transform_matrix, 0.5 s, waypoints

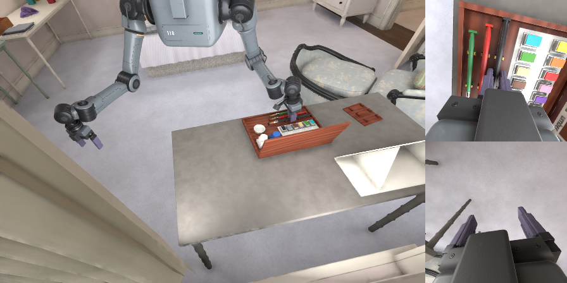R 519 -439 67, 0 0 -100, 0 -100 0, 94. L 145 539 36, -9 19 -98, 91 42 0, 16. Base. Camera 992 375 789, -62 -22 -75, -23 97 -9
right matrix: 1.000 0.000 0.000 0.519 0.000 -1.000 0.000 -0.439 0.000 0.000 -1.000 0.067; gripper: 0.094
left matrix: -0.416 0.905 -0.086 0.145 0.886 0.424 0.188 0.539 0.207 0.002 -0.978 0.036; gripper: 0.016
base: 0.000 0.000 0.000

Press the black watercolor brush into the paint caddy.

left matrix: -0.427 0.904 -0.039 0.147 0.853 0.416 0.314 0.541 0.300 0.100 -0.949 0.060
